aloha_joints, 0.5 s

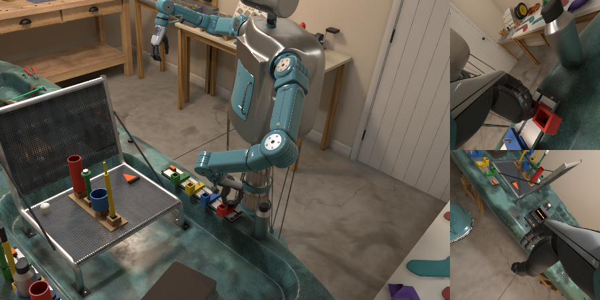R joints 18 71 5 104 85 -97 -25, 363 -459 308, -23 -20 -95, 73 61 -31, 44, tips 15 17 125, 23 76 125, 7 76 126. L joints 43 58 -79 98 88 -87 -134, 239 324 30, 0 0 -100, 99 16 0, 20, tips 15 -28 124, 24 -62 125, 6 -64 125. Torso joints 467. Base. Camera 662 1452 1066, -27 -79 -55, -96 28 6
[0.744, 1.008, -1.384, 1.705, 1.535, -1.525, -2.330, 0.21, 0.015, -0.028, 0.124, 0.024, -0.062, 0.125, 0.006, -0.064, 0.125, 0.312, 1.244, 0.081, 1.818, 1.481, -1.694, -0.430, 0.46, 0.015, 0.017, 0.125, 0.023, 0.076, 0.125, 0.007, 0.076, 0.126, 0.467, 0.000, 0.000, 0.000]

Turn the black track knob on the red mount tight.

[0.822, 0.946, -1.500, 1.752, 1.409, -1.625, -2.480, 0.05, 0.013, -0.041, 0.121, 0.023, -0.058, 0.124, 0.006, -0.057, 0.123, 0.310, 1.244, 0.084, 1.816, 1.483, -1.694, -0.433, 0.45, 0.015, 0.017, 0.125, 0.023, 0.076, 0.125, 0.007, 0.076, 0.126, 0.466, 0.000, 0.000, 0.000]
